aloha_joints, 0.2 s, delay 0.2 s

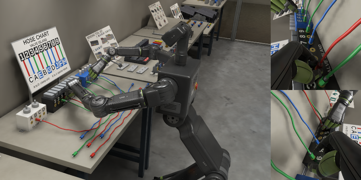R joints 84 42 -83 75 107 -49 -76, 631 -176 952, 51 0 -86, 0 100 0, 13, tips 15 27 124, 15 67 125, 7 43 74, -10 41 66, -21 39 59. L joints 70 21 -70 60 86 -39 -74, 693 46 903, 64 -3 -77, -2 100 -6, 0, tips 17 -37 123, 17 -59 126, 7 -45 62, -10 -43 56, -22 -42 51. Torso joints 392. Base. Camera -300 1544 1804, 31 -85 -43, -93 -36 5
[1.227, 0.363, -1.216, 1.051, 1.498, -0.683, -1.293, 0.00, 0.017, -0.037, 0.123, 0.017, -0.059, 0.126, 0.007, -0.045, 0.062, -0.010, -0.043, 0.056, -0.022, -0.042, 0.051, 1.460, 0.739, -1.457, 1.309, 1.874, -0.860, -1.334, 0.14, 0.015, 0.027, 0.124, 0.015, 0.067, 0.125, 0.007, 0.043, 0.074, -0.010, 0.041, 0.066, -0.021, 0.039, 0.059, 0.392, 0.000, 0.000, 0.000]

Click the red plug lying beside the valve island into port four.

[1.230, 0.337, -1.197, 0.976, 1.523, -0.684, -1.359, 0.00, 0.019, -0.065, 0.111, 0.022, -0.027, 0.110, 0.007, -0.045, 0.063, -0.010, -0.043, 0.056, -0.021, -0.042, 0.051, 1.459, 0.732, -1.456, 1.297, 1.876, -0.862, -1.339, 0.14, 0.015, 0.028, 0.124, 0.015, 0.067, 0.125, 0.006, 0.043, 0.074, -0.010, 0.040, 0.065, -0.021, 0.039, 0.059, 0.392, 0.000, 0.000, 0.000]
